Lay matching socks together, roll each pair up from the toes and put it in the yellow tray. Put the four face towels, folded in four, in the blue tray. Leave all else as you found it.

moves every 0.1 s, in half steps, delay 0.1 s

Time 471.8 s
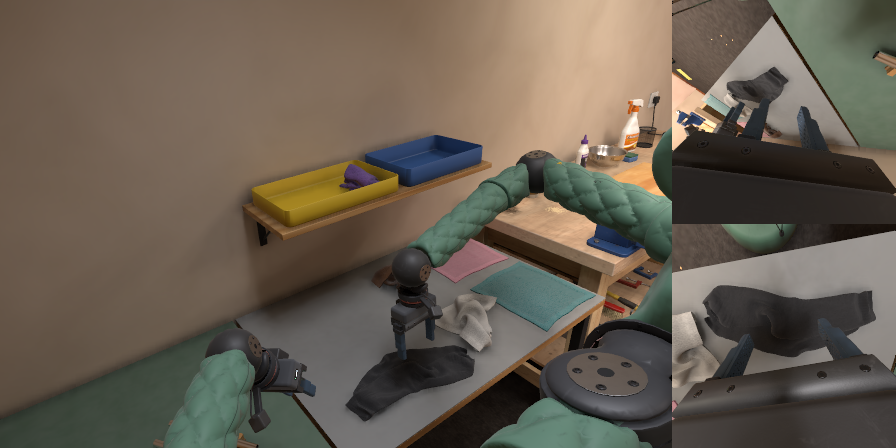C526 R541686461506599491421499439090e636606537 L474665409539582543409526533041e461607260

R544488529
hold
hold
hold
R494520504503500503485e484510496
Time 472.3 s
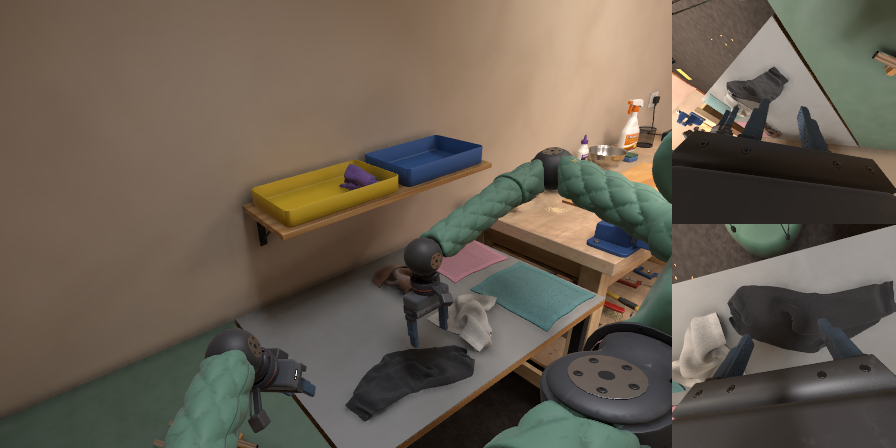C526 R548685466508599489418500443090e648606539 L474665409539582543409526533041e461609260

R486544507509500506470e478518495 Le494504510
R482558508510500506500e472526495 Le494500510
R480556507510500508481e473528493 Le492498510
R482558508511500509500e473530493
R484554508510500508500e475532492
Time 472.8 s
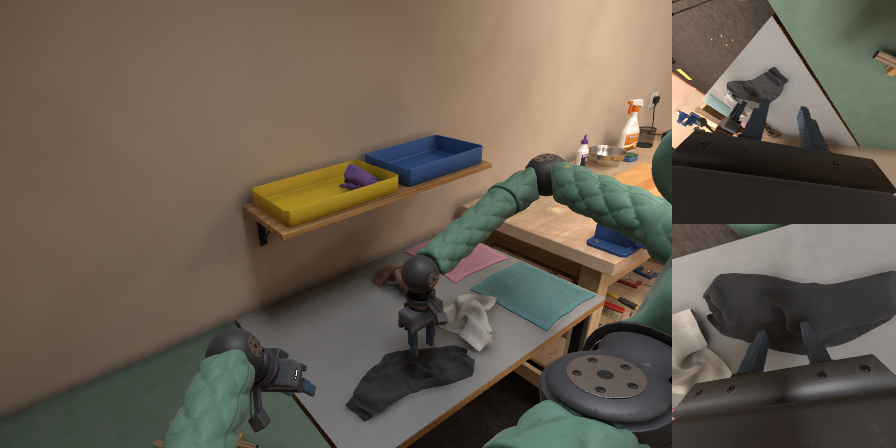C526 R543697468503600496418500443046e644610538 L474665409539582543409526533041e461608260

R490546504507500505500e481528494 Le494504509
R497540501e484526496
R503536499e489530495
R503528499e491522496
R504520500
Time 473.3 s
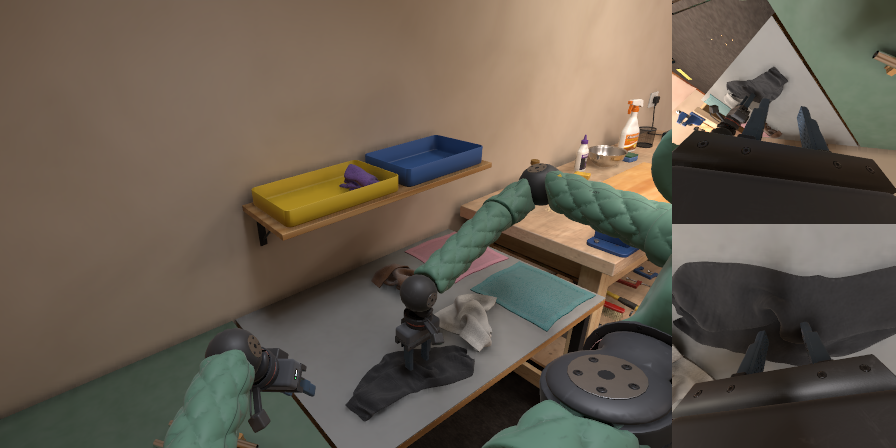C526 R541709468500600500418500443046e640616537 L474665409539582543409526533041e461608260

hold
R500494500
R503498499500500500492
R503498499
hold
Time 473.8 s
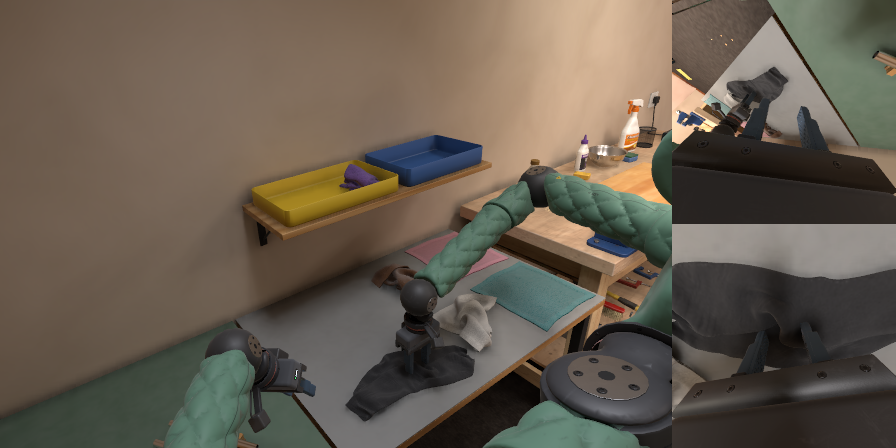C526 R541711468500600500418500443046e640618537 L474665409539582543409526533041e461609260

hold
R502496501499500502493
hold
R503498499
hold
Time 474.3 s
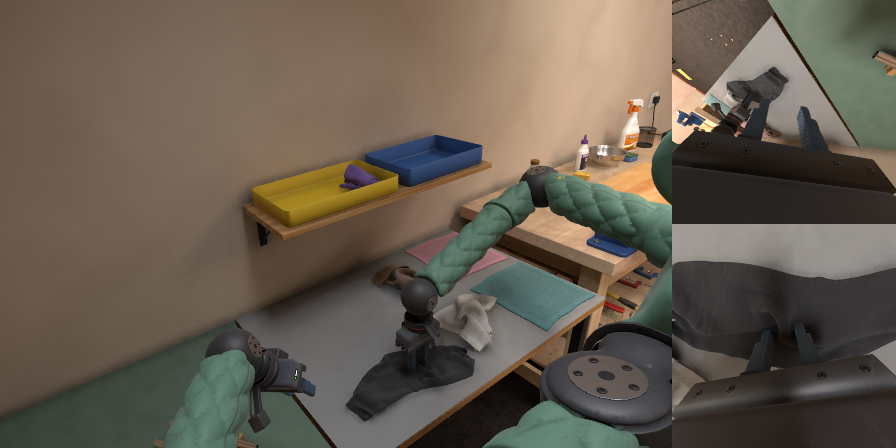C526 R541711469500600500418499443031e640618537 L474665409539582543409526533041e461609260

R501498498500500500492
hold
hold
hold
R503498499500500500492
hold
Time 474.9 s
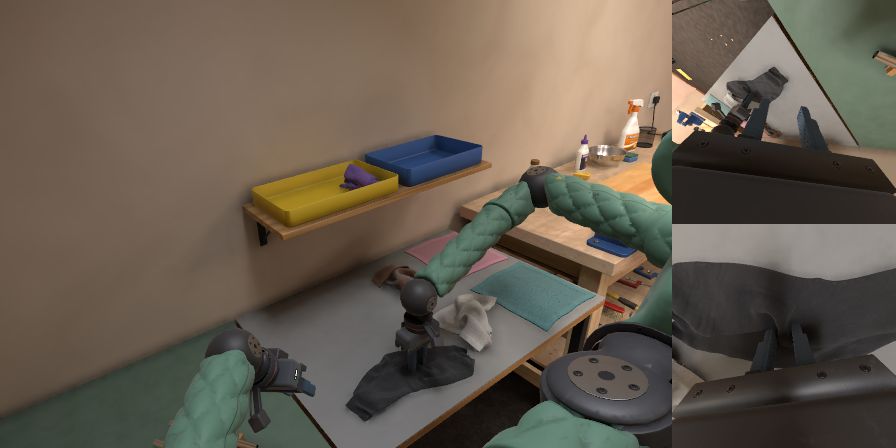C526 R541711468500600500418500443023e640618537 L474665409539582543409526533041e461609260

hold
hold
R503496499500500500494
hold
R503496499500500500497
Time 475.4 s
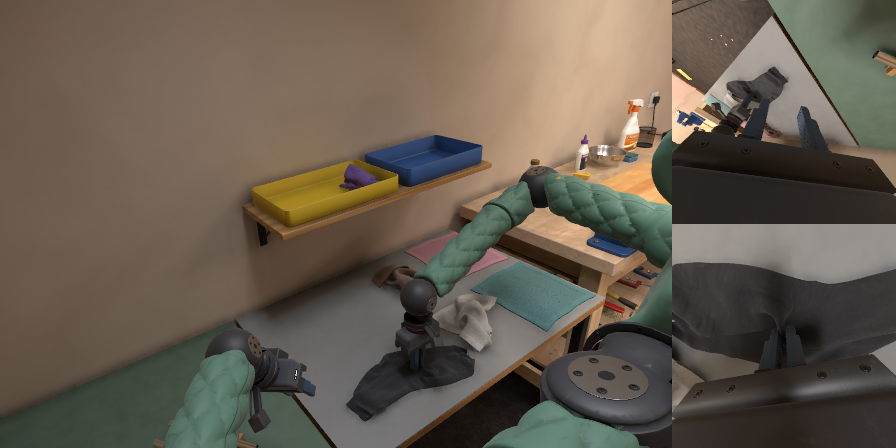C526 R541711468500600500418500443008e640618537 L474665409539582543409526533041e461609260

R502498501
hold
R501498498
hold
hold
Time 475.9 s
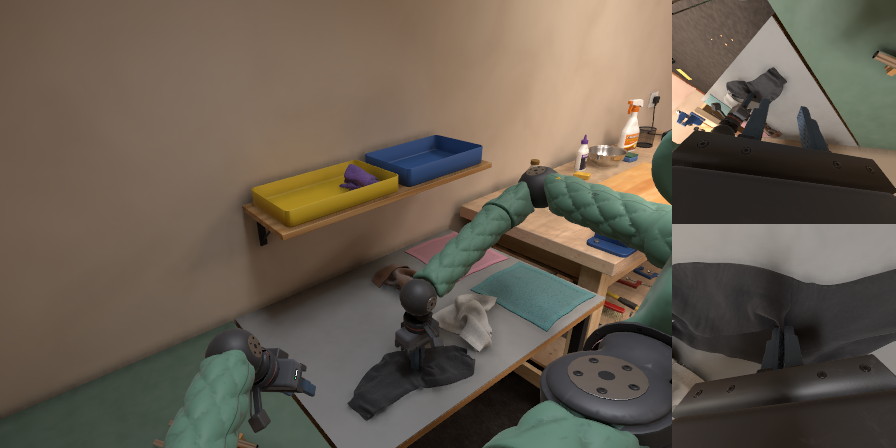C526 R541711468500600500418500443004e640618537 L474665409539582543409526533041e461609260

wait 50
R498482504
R493468506
R487474512502504501500
R483490515500506500500
R481500516500508500500
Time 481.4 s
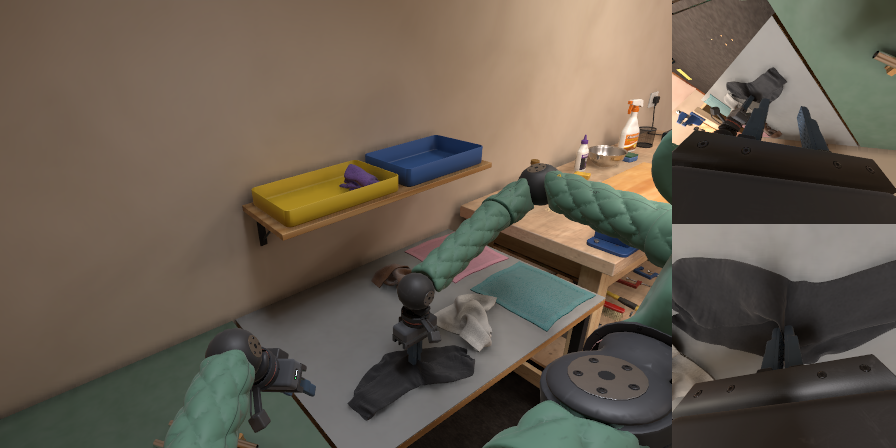C526 R539707470500600500417500444004e639616537 L474665409539582543409526533041e461609260

R480500518500508500500e484504496
R480500518499508502500e486500497
R482498517499508502500e485506494
R482500517502508501500e484508496 Le494502509
R481500516502508501500e481506494
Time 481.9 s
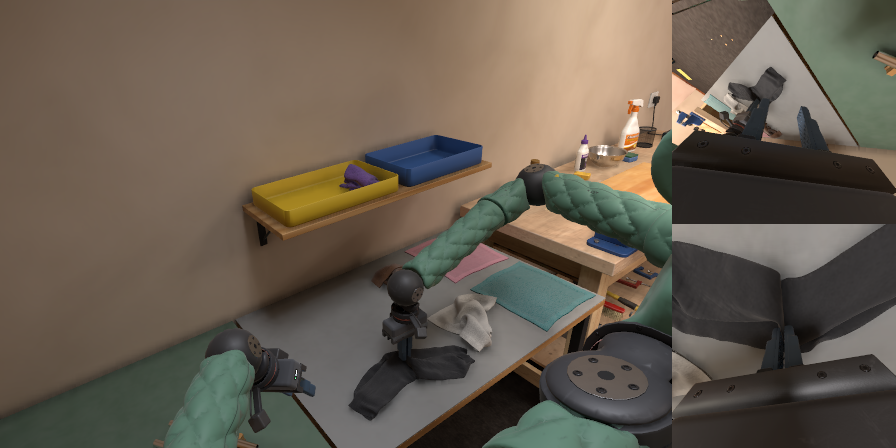C526 R533708474500600500414500450004e637616537 L474665409539582543409526533041e461608260

R481502516500508500500
R481496516499506502500
R489500511
R498498504500502500500
hold
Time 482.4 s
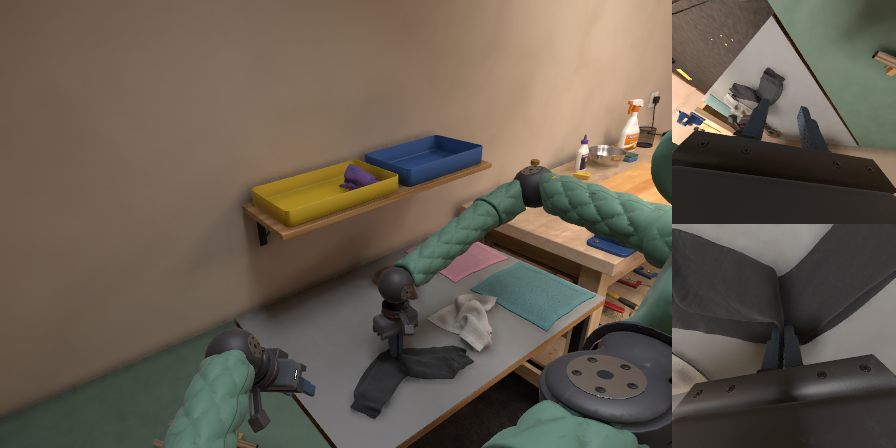C526 R528708478499600500411499455004e635617536 L474665409539582543409526533041e461608260

hold
R502508501
R502518501500500500506
R506516502
R507504503500500500517
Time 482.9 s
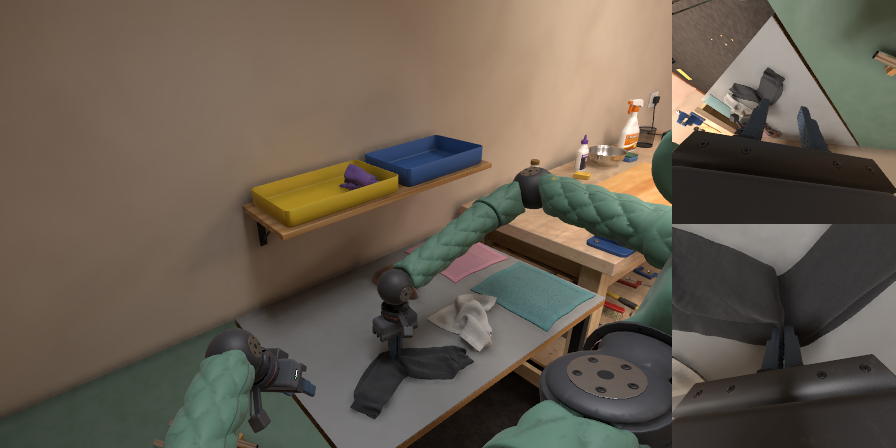C526 R528710478500600500411500455004e635618536 L474665409539582543409526533041e461608260

R509500504
R510498502500500500510
R512498503
R509498504502500501511
R509498504
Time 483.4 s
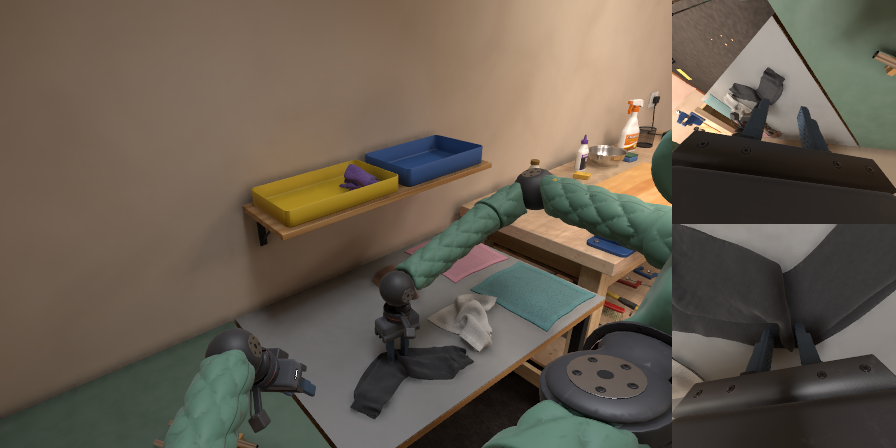C526 R530711479500600500411500455031e637619536 L474665409539582543409526533041e461608260

R508494501
R506476500
R504458500499500502503e499476502
R502446501
R509448499
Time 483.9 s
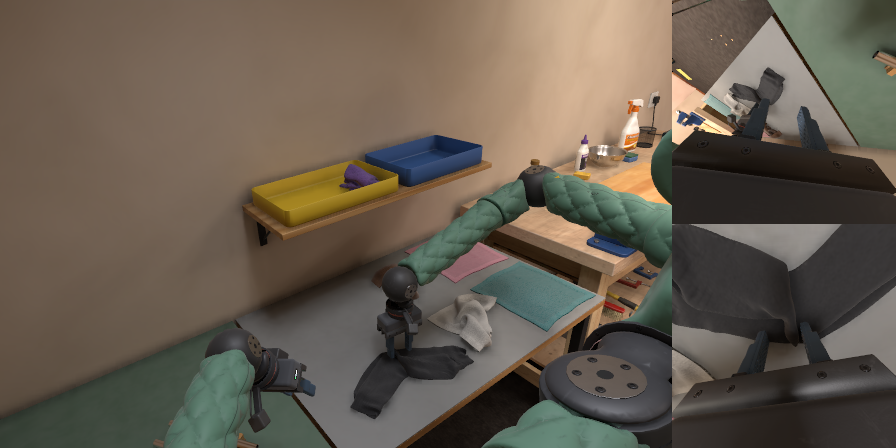C526 R531707480499600500411500455045e638616537 L474665409539582543409526533041e461609260

R537456489500508500500
R569472478498518499503
R584478474498522499500
R584478474500522500500e550488510
R584478474500522500500
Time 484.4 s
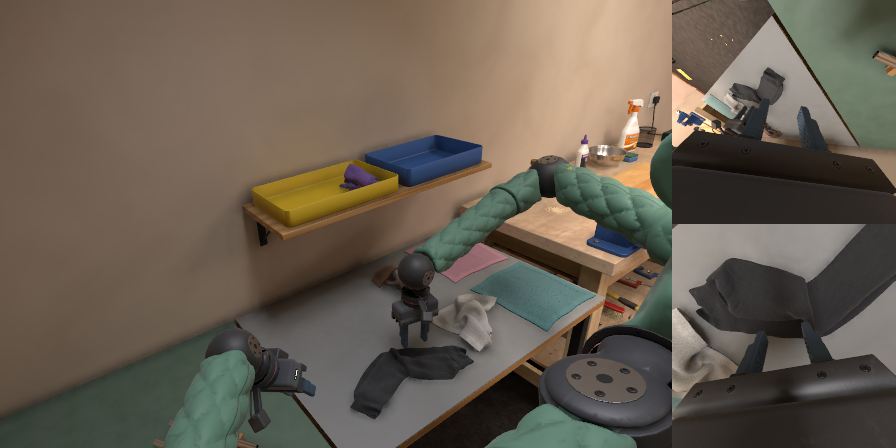C526 R543698476499600500407499464048e648611539 L474665409539582543409526533041e461610260

R577480475501520498500
R550490484499512497500
R519494495500504500503
R504498500500502500500
hold
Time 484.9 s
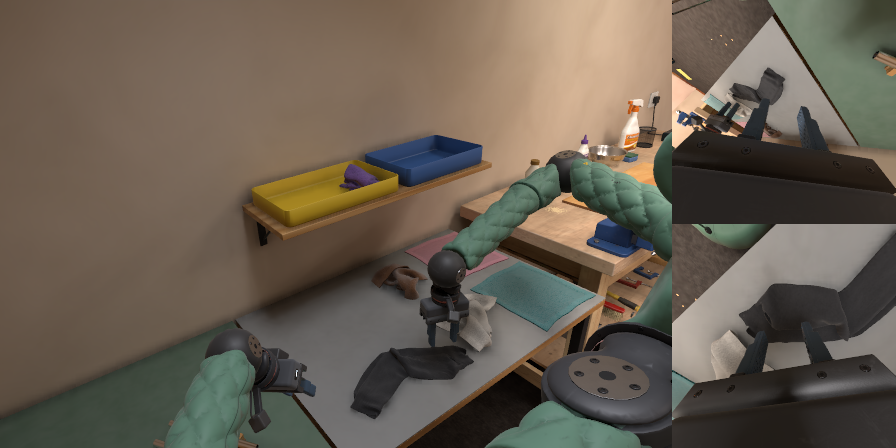C526 R558695472499600500403499478051e659609541 L474665409539582543409526533041e461609260

hold
hold
R503516482500510500489
R501536466500520500479
R499546459500526500500
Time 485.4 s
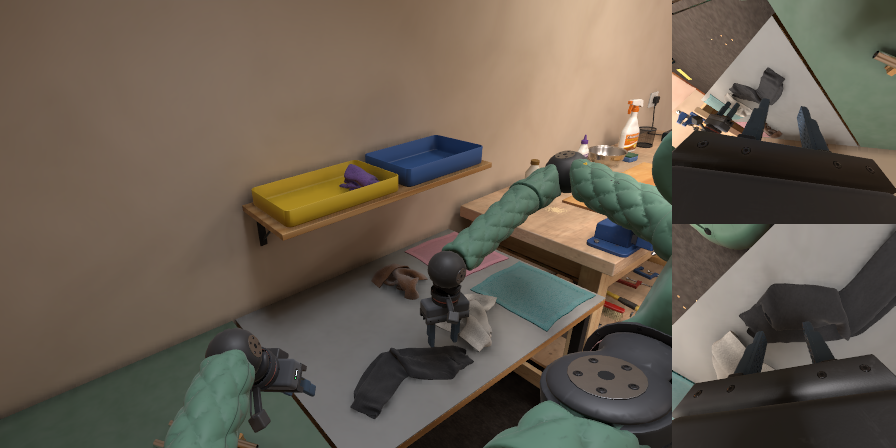C526 R558696471500600500402500481051e658610541 L474665409539582543409526533041e461609260

R500544463500524500500
R502538475500516500500e474532494
R505532489e486522497
R503526499e494514500
R503528499
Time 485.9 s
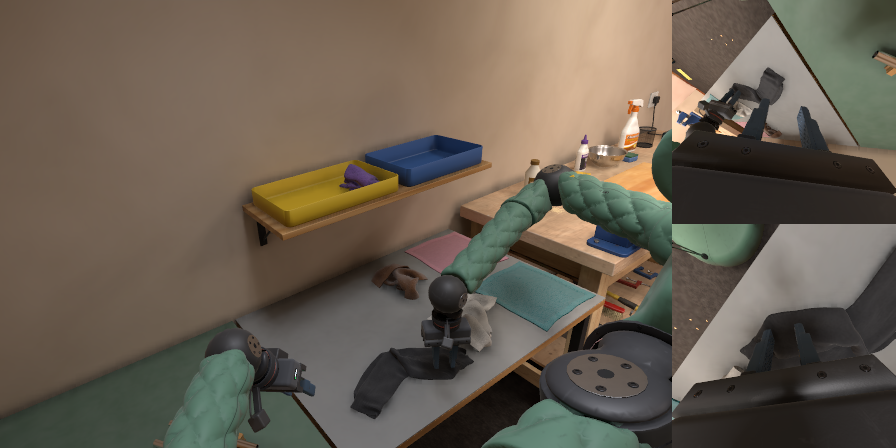C526 R557707463500600500400500497030e652619540 L474665409539582543409526533041e461608260

R502524501
R503524499500500500495
R500514500
R498504499499500502493
R496504498
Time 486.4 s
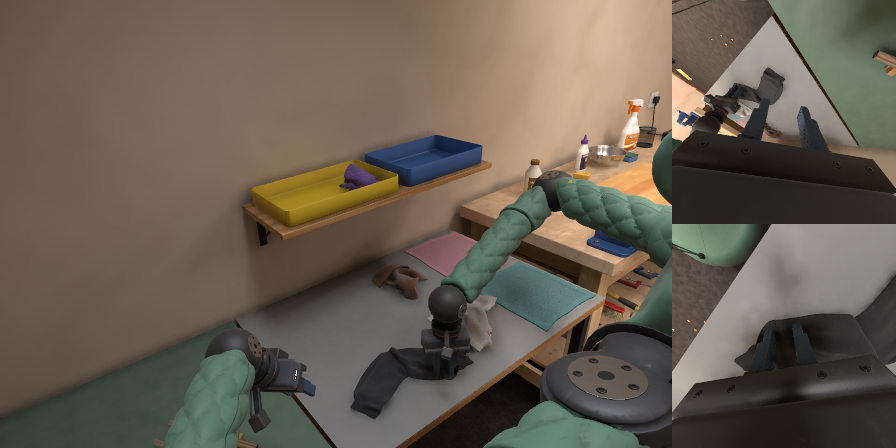C526 R557713463500600500400500497025e651623539 L474665409539582543409526533041e461609260

R496502498500500500495
R494502500
R494502500500500500495
R496502500
R498502499499500502497
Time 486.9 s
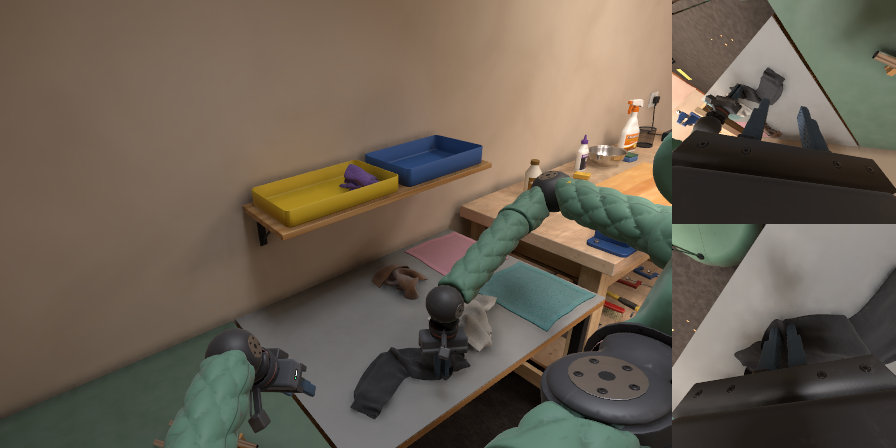C526 R555713463500600500400500497010e650623539 L474665409539582543409526533041e461609260

R496502498
R496502498
R498502499500498500495
R501502498
R501502498
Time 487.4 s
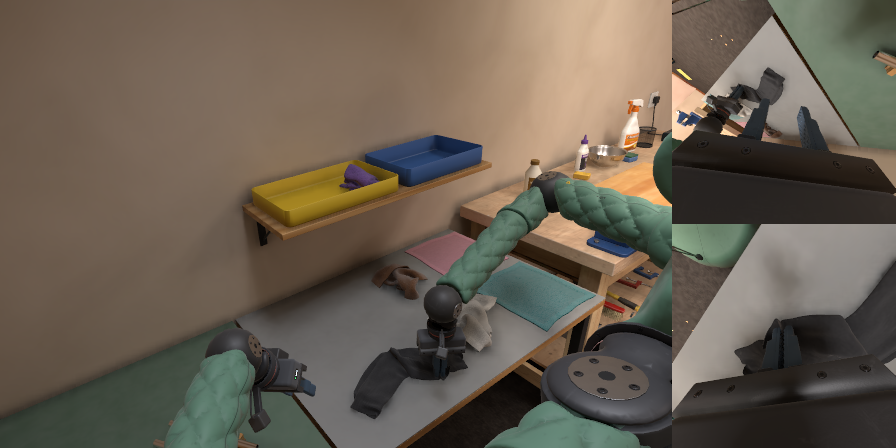C526 R554713463500600500400500497003e649623539 L474665409539582543409526533041e461609260

hold
hold
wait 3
R506484502
R509466506
R509456506e507474503
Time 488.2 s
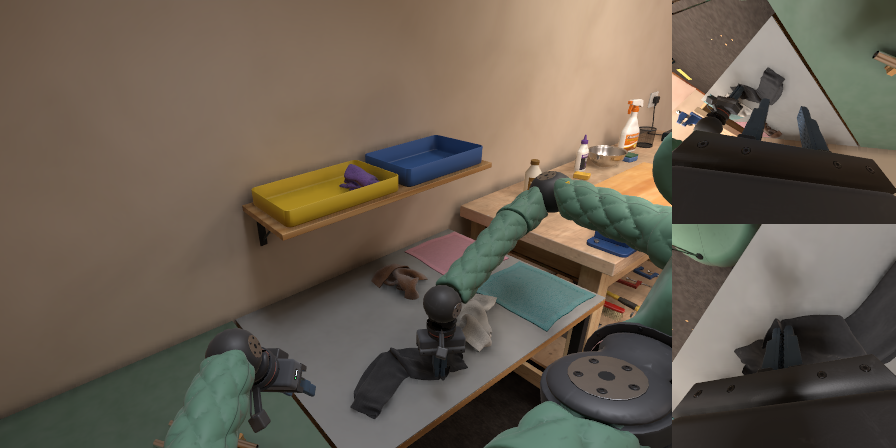C526 R554712463500600500400500497003e649623539 L474665409539582543409526533041e461609260

R510456506e507472503
R513470510e510482502
R516490513e514496502
R517496516
R517498516
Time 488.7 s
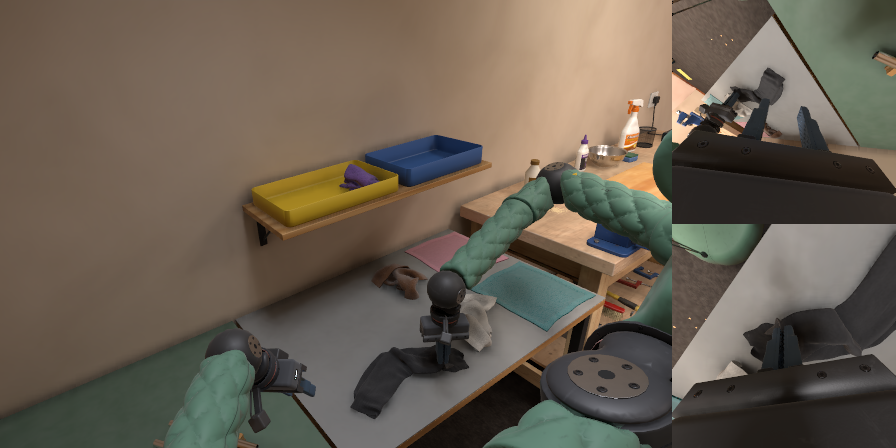C526 R557705466500600500400500497003e654617540 L474665409539582543409526533041e461608260

R519498516500498500500
R519496516
R518498514
R516502513502498501500
R511518509
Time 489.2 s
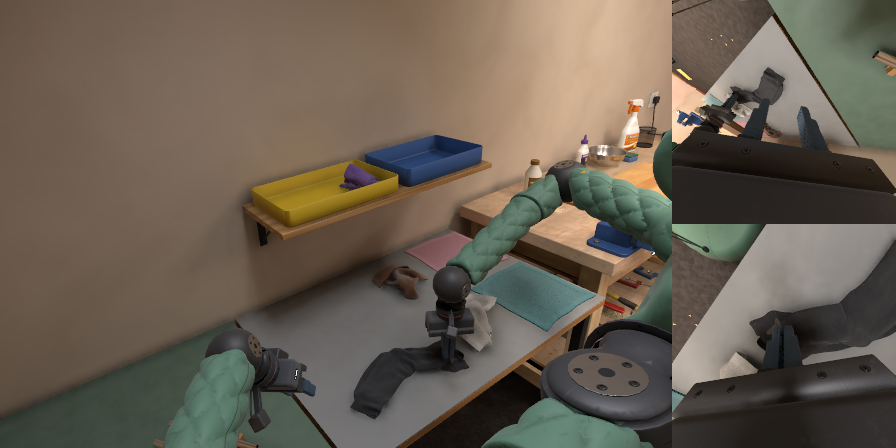C526 R561705470500600500400500496003e660616541 L474665409539582543409526533041e461608260

R507532503
R503526499e490516498
Re491502501
hold
R503498499
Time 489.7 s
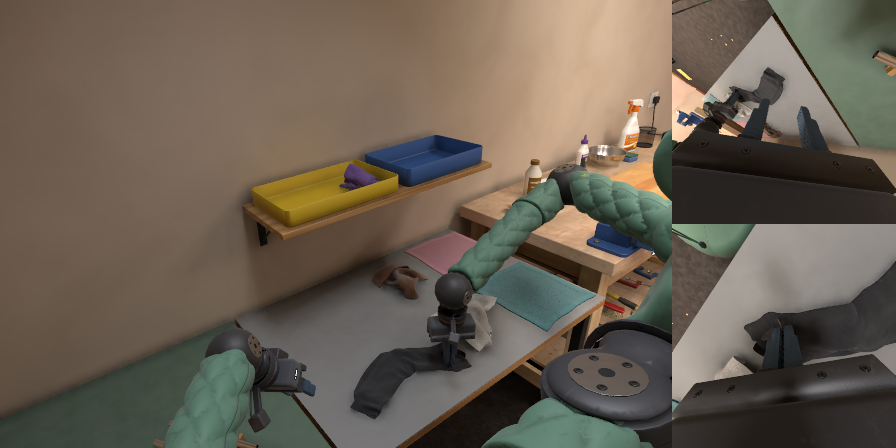C526 R562710471500600500400500495003e661619541 L474665409539582543409526533041e461608260

hold
hold
R503506499
R504512500500500500510
R506510500500500500507
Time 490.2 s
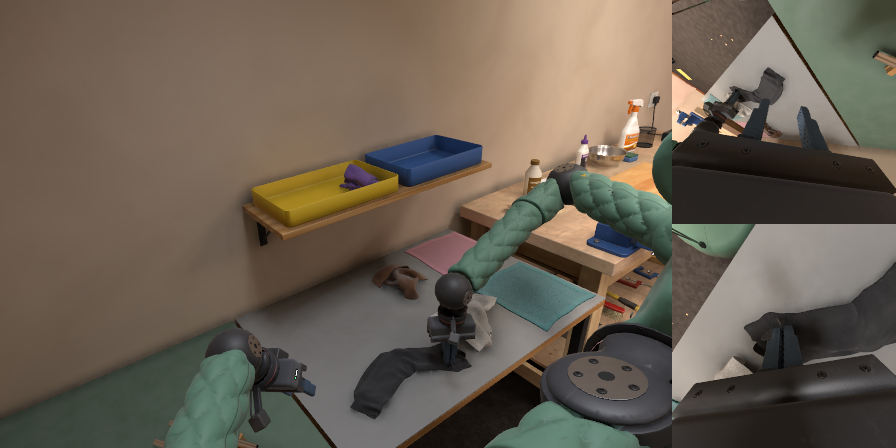C526 R562710471500600500400500495003e661619541 L474665409539582543409526533041e461609260

R511502500499500502518
R513498499
R513498499500500500522
R513500501
R513496501 L507498503
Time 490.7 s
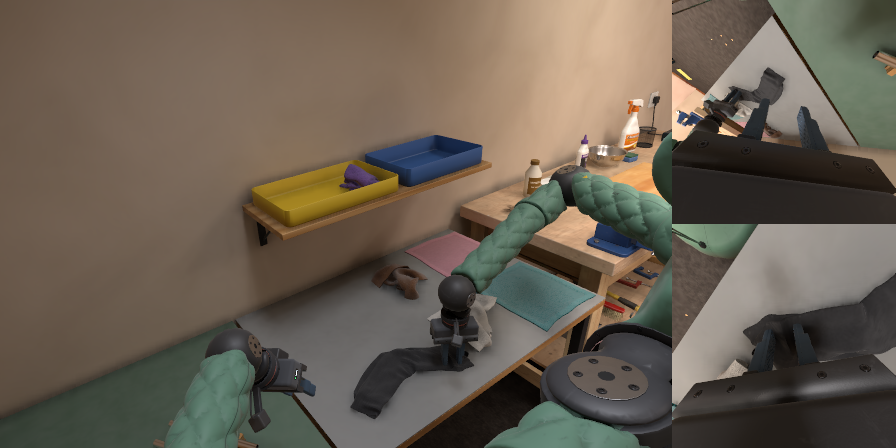C526 R564712471500600500400500495032e663620541 L474665409539582543409526533041e461609260

R511476500 L531508524493498506500
R506456500500500500504 L557518545488494513500
R504446500e501466503 L572522555486492514500
R507446505 L572522555486492514500
R521448524500492500500 L572524555486492514500
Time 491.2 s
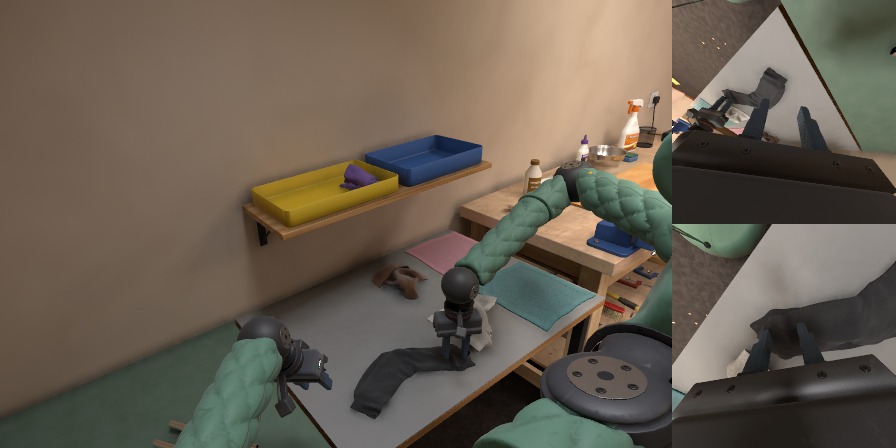C526 R566705471500600500400500495036e666616541 L483669417532587538407522528041e454611271

R536454545500484500500 L574526556486492514500e447524619
R544456557500480500500 L572526555486494514500e451522625
R546456562500480500503 L574526556486494514500e457526638
R545458559500480500500 L573528554486492514500e464524643
R543458559500480500504 L573528554486492514500
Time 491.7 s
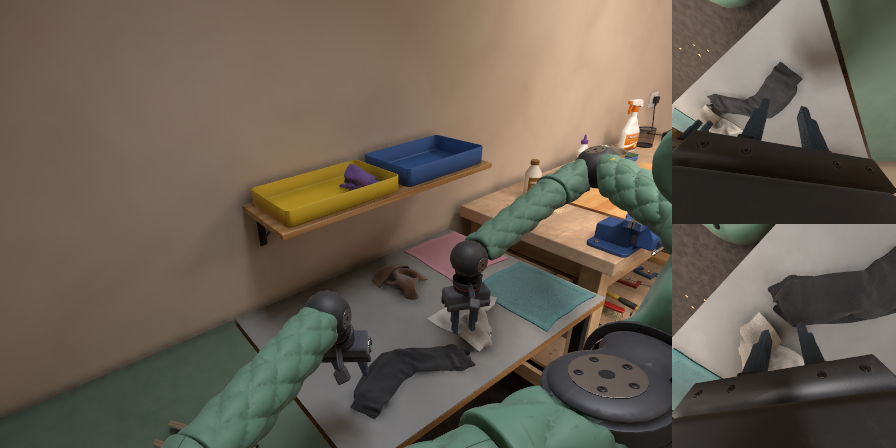C526 R574693483500600500402500482036e682607541 L502677432519594528403513520041e442617301

R543458559500480500500 L571526555487492512500
R545458559500480500500 L571526555487492512500
R552468562500482500500e576480483 L578522553487492510500
R561478568500482500500 L584520554490492509500
R567482575500482500500 L588518555490492509500e516522658
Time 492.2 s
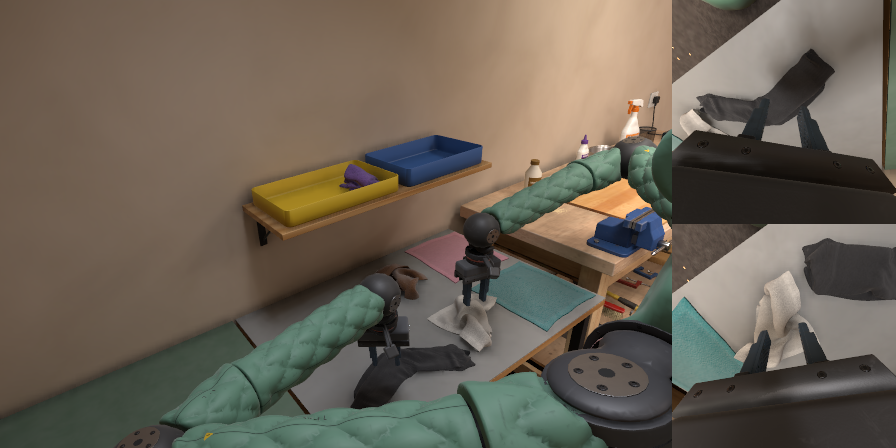C526 R586683499499600500407499464040e704601538 L521684446507598516401505511041e438623340

R568484573501482498500 L586518554490490509503e524520652
R564484571503482499500 L584516554493490508500e537516649
R563484569502480501500 L583518551493490508504
R562484571500480500500 L585518552491492507500
R564482571501482498500 L586518554491492507500
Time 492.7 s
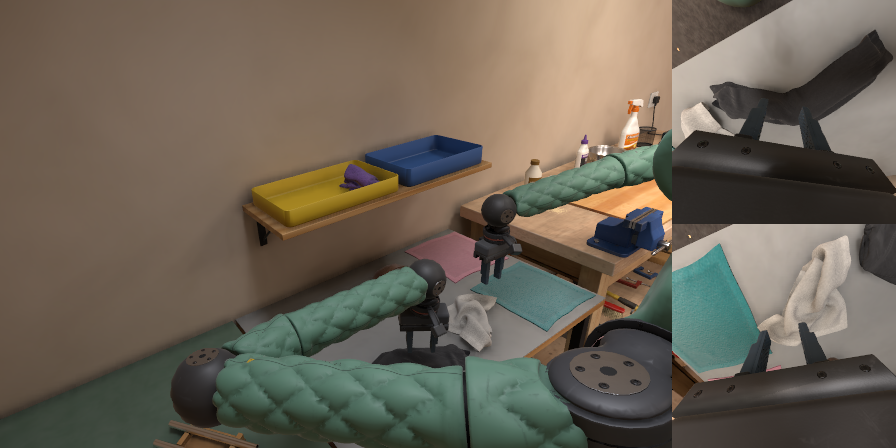C526 R603679519499600500414499449040e727600529 L544690461498600508400498502045e446628380

R562482571501482498500 L582518553493490508500
R558484565500482500500e547500474 L577518549493490508500e563516612
R536488538 L549510528
R513492512503496499500
hold
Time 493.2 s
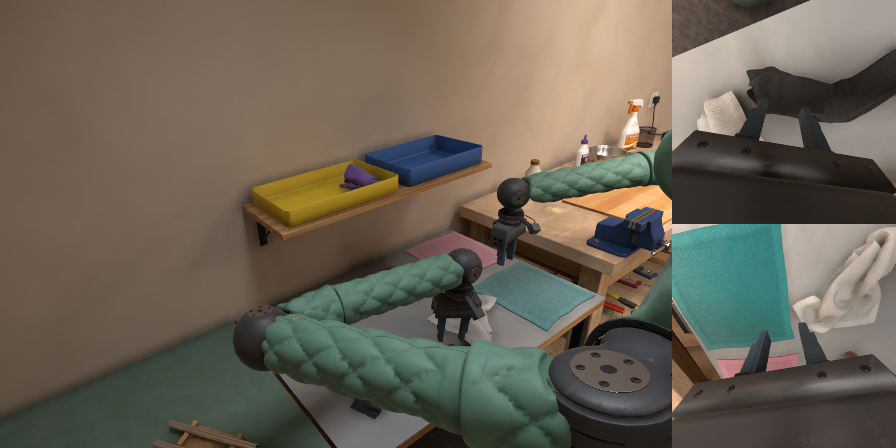C526 R618676536499600499423498436040e743601521 L564695474491600500401491495045e461632409

hold
L501498498
hold
hold
R499498497 L500498500
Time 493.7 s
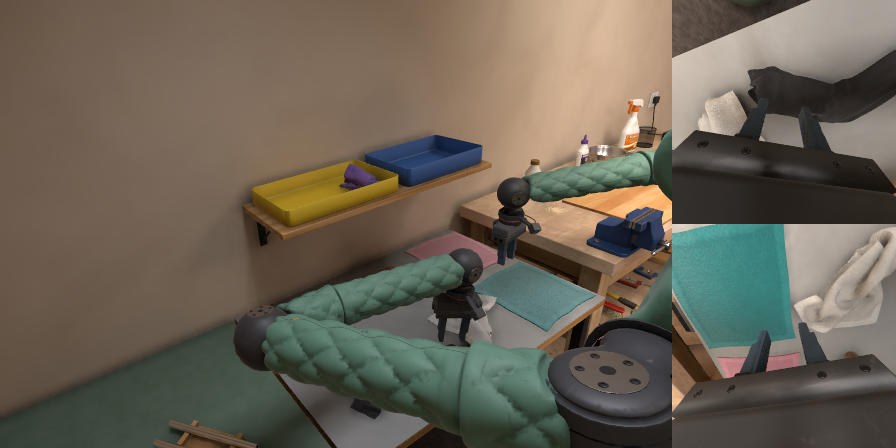C526 R619676536500600500423500436040e743601521 L564695474491600500400491495045e461632410

hold
hold
hold
hold
L522518505498500504500
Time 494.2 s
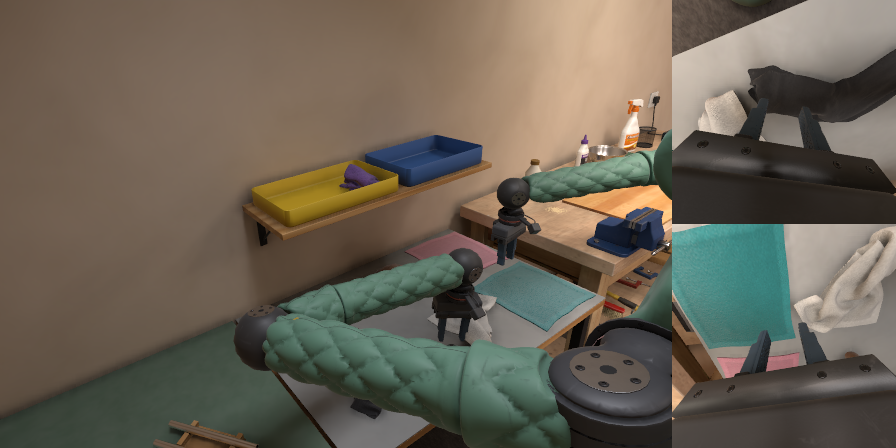C526 R618676536500600500423500436040e742601522 L564695474491600500400491495045e461632410

L543540511499500508500
L555550514500500511500
L549546513501500509500
R499496497 L531536508
L509526499
